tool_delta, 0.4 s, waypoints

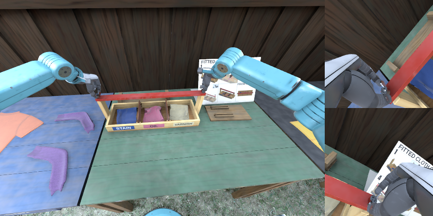R 219 367 513, -9 100 2, 18 -1 98, 12, tips 14 27 125, 15 65 125, 6 44 75. L -331 368 467, -5 100 1, -5 0 -100, 12, tips 16 -28 125, 15 -66 125, 6 -44 74. Base. Head -5 45. Camera 1375, 0 71 70, 100 0 0

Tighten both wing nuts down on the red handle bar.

R501498500482522595498t503502500i500500500m500500500 L498501499515475595499t497499499i500500500m500500501 B500500500
